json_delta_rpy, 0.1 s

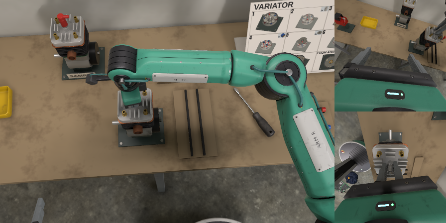R 677 -32 251, -1 0 -100, 94 -35 -1, 20. L 547 352 362, 72 -29 -64, -38 -93 -1, 110. Base. Camera 305 87 1113, 31 -20 -93, -55 -83 -1

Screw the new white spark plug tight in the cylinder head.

{"right": {"position": {"x": -0.2, "y": -0.1, "z": -0.5}, "rotation": {"roll": -0.1, "pitch": -0.2, "yaw": -12.4}, "grip": 0.00}}
